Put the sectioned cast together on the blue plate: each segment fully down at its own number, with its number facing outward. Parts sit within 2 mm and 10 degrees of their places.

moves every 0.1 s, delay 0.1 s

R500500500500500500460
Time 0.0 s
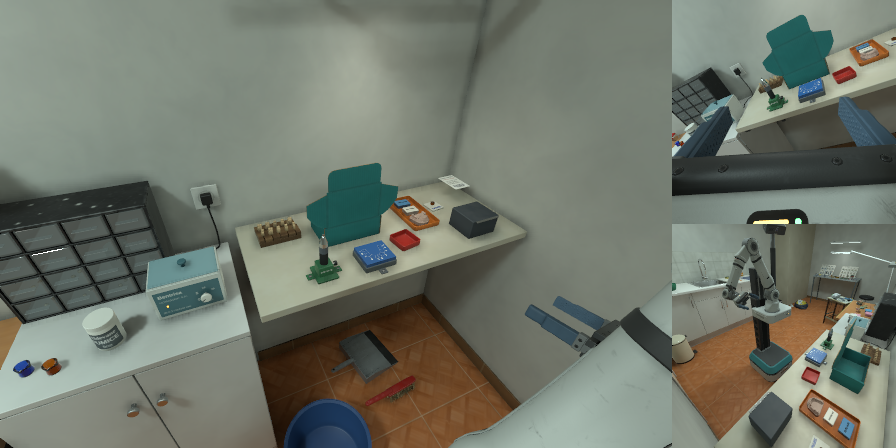C535 R592610345446508584580536549110e569532282

R493500501500497496460
R482500503500493491460
R467500505500488485466
R456499506501483479500
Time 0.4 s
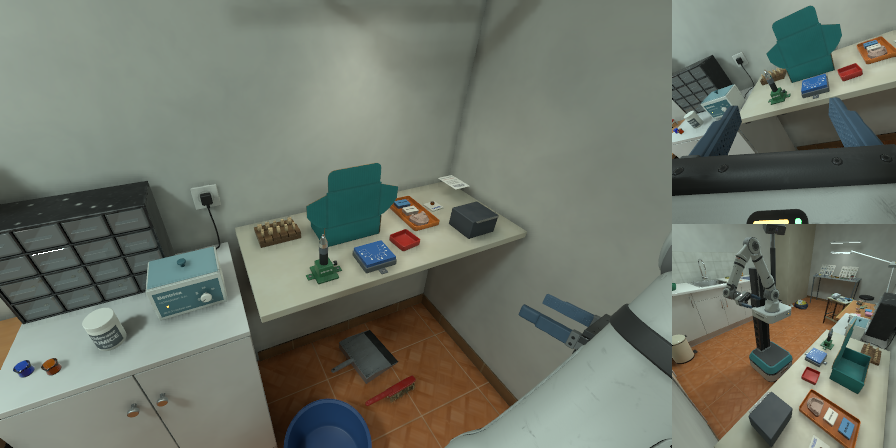C535 R586611346441513580579528554086e567531282

R451500507503479474500
R451500507504477472500
R453500506505476473500
R455500505507475474500
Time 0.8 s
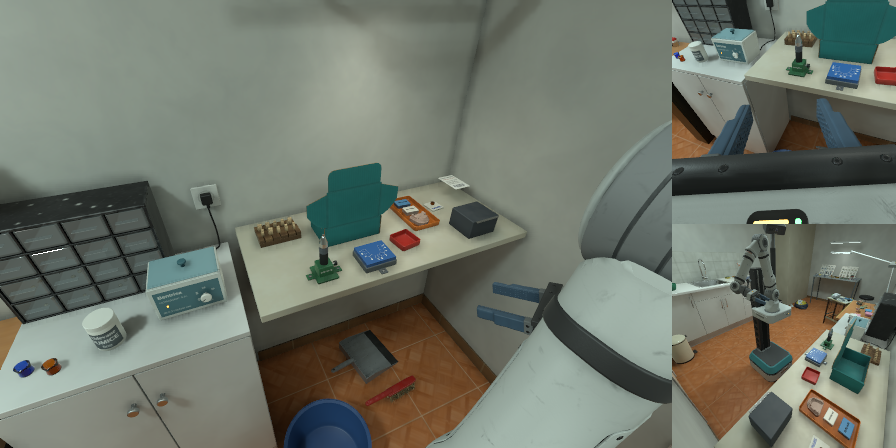C535 R566611349428536560563497578066e551526283

R458500504508474475500
R461500504509474476500
R465500504510473477500
R467500504511473478500
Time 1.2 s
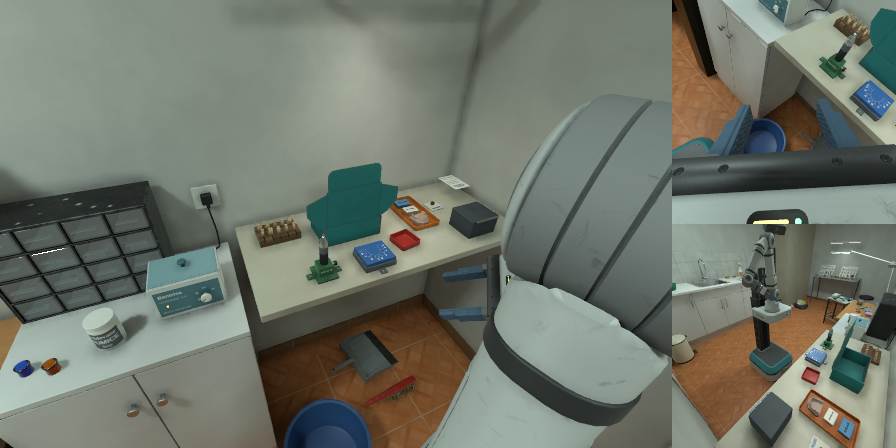C535 R548611351427557537522469593066e537523280

R470500504512472479500
R471500504512472479500
R474500504512472480500
R476500504513471481500
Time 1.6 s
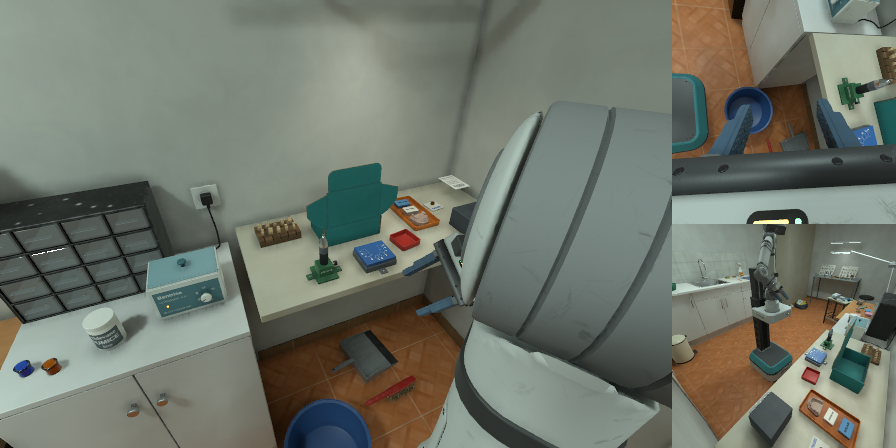C535 R534611353437575519471454584066e528522274

R478500504513471482500
R479500504513471483500
R481499504513470484500
R483499504513470484500
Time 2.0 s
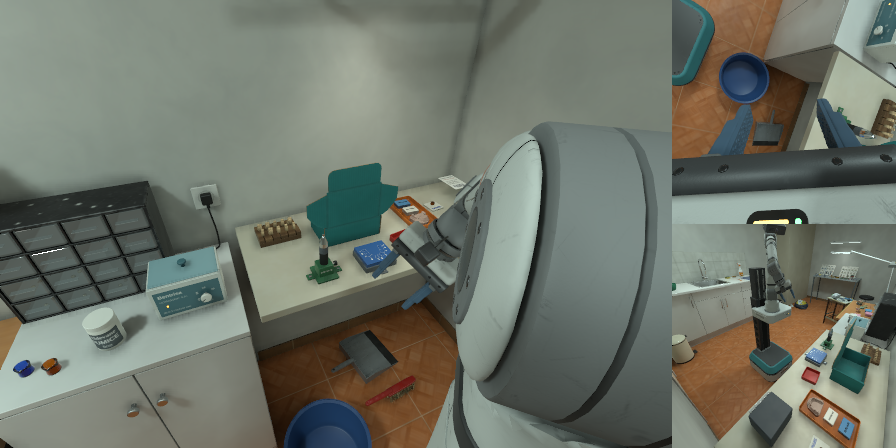C535 R525611354453588510427455552066e525522269

R485499504514470484500
R486499504514470485500
R488500504513469485500
R489500504513469485500
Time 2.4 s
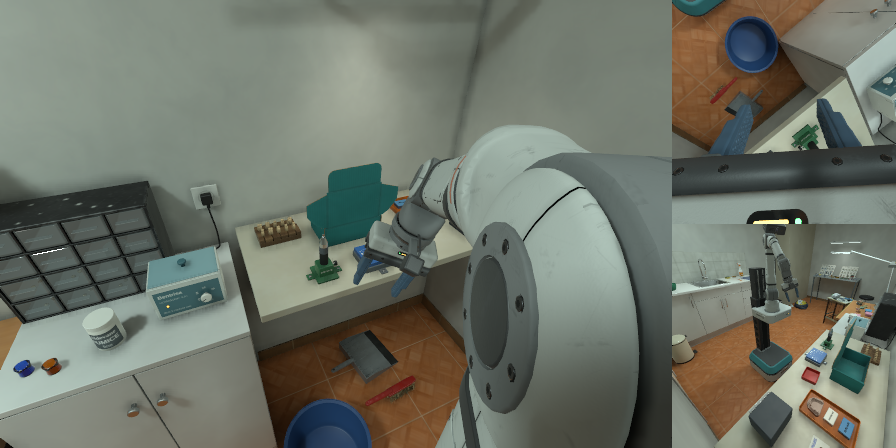C535 R518611356470595512405470504066e525522264

R490499504514469486500
R491498504514469486500
R492498505514470486500
R493499505514470486500
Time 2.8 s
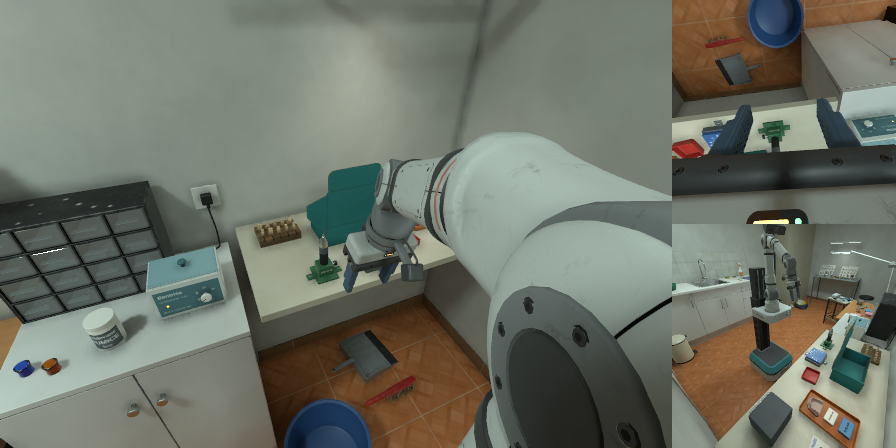C535 R514611358484597521411495455066e526522259

R495499504514469486500
R496499503514469486500
R497499503513471486500
R497498503512474488500
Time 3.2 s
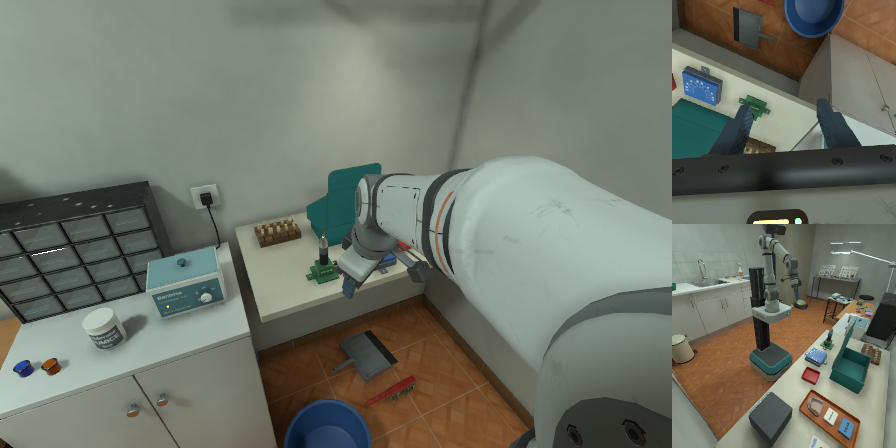C535 R512610360492593536442525422066e528523253

R498498503511479490500
R499499501509483492500
R500499501505489495500
hold
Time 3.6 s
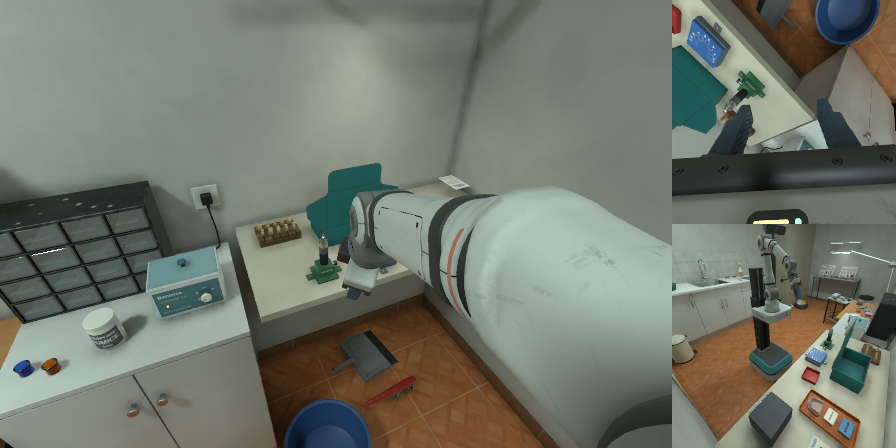C535 R511610360492588547472543414066e530524248

hold
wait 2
B500500498
B499500493
B499500486
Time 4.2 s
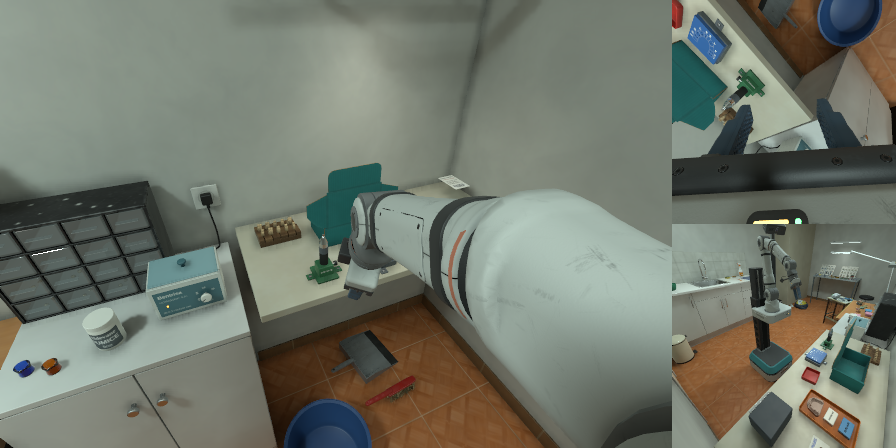C535 R511610361492588547474544414066e530524248

R500500499 B498500476
B497500466
B496500456
R501500500 B496500447
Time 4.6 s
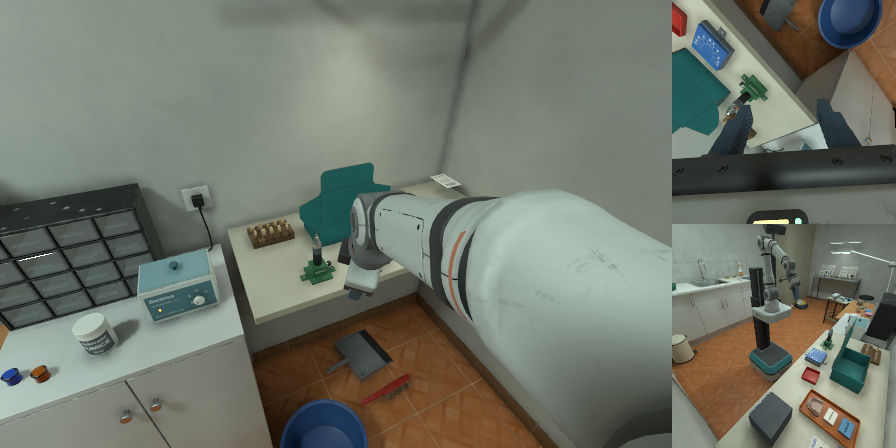C535 R511610360492588547474544414066e530524247

B495500439
B495501431
B494501423
B494501417
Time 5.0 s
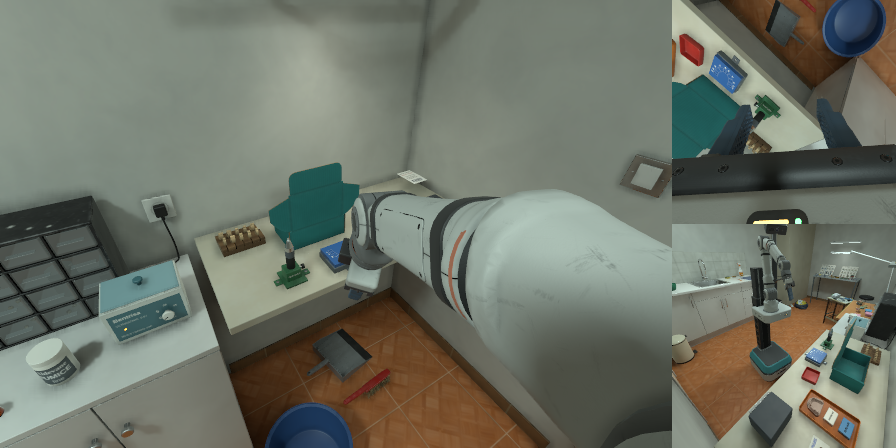C535 R512610361492588547474544414066e530524248

R501500501 B493502409
B493502402
B493502397
B492504392
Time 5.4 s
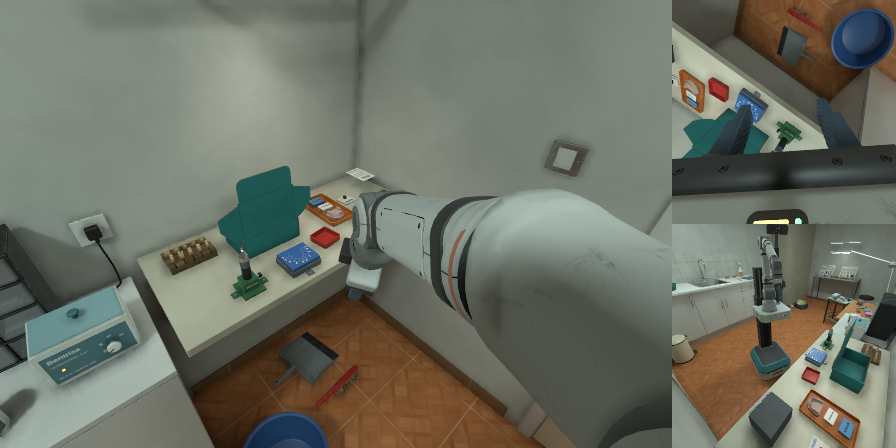C535 R512610361492588547474544414066e530524248

B491505389
R500499498 B492503387
R502501502500501500500 B493504386
B490508389
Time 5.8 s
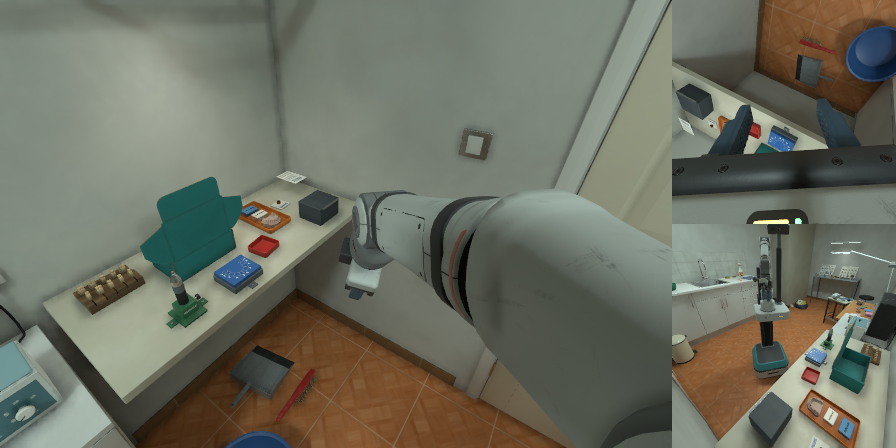C535 R512610361492588547474544414066e530524248

R497498495501500500500 B492505392
B494503391
B491509396
B491508402
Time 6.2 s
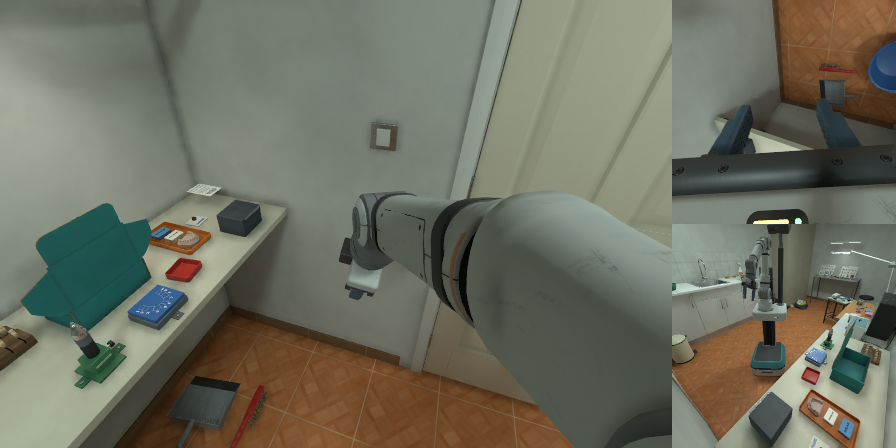C535 R511611360492588547473543414066e528525245

B494503408
B492507407
R497499496 B491509412
R496497494 B496503421
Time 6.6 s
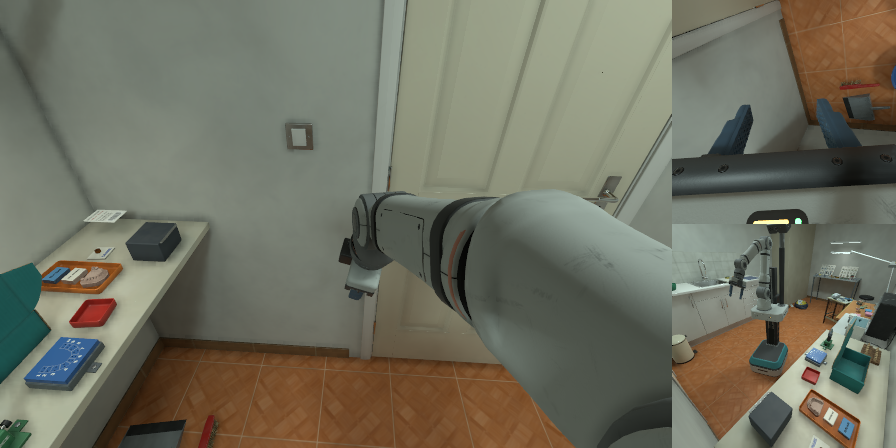C535 R511611360492588547473543414066e528524246

B496505420
B494510426
B497506433
B497505435
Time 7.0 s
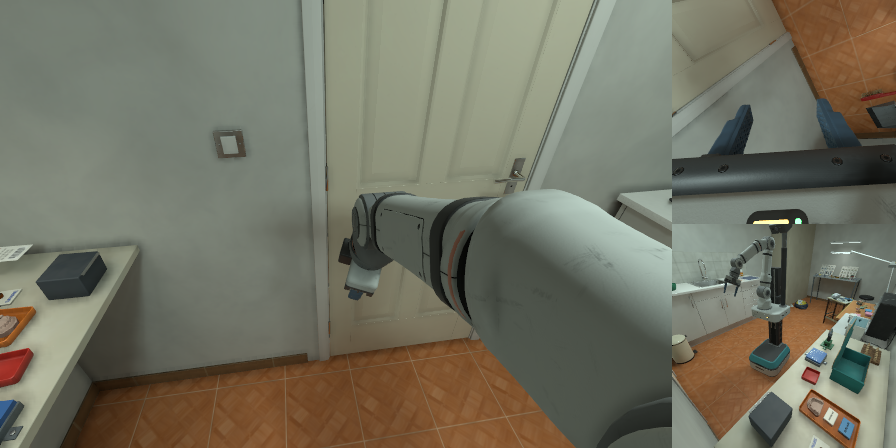C535 R512609361492588548473544414066e531524249

B496509440
B498507445
R500500501 B500506450
B499508455
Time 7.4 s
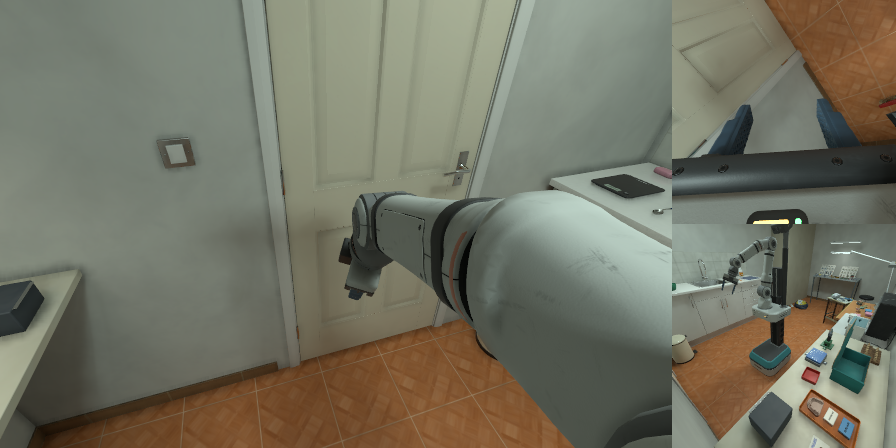C535 R512609361493587548473544415066e530524249

B499509461
B499508468
B499508475
R499500499
